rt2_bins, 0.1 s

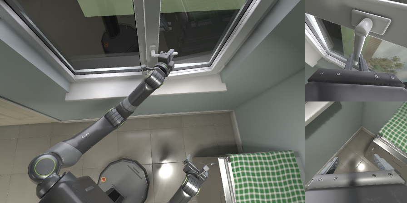R 541 -255 1073, 57 0 -82, 0 -100 0, 110. L 837 215 1367, 91 25 -32, 25 30 92, 17. Camera 399 -37 2101, 24 20 -95, 66 -75 0

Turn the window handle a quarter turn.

0 128 128 128 128 128 128 0 121 114 128 127 130 138 255
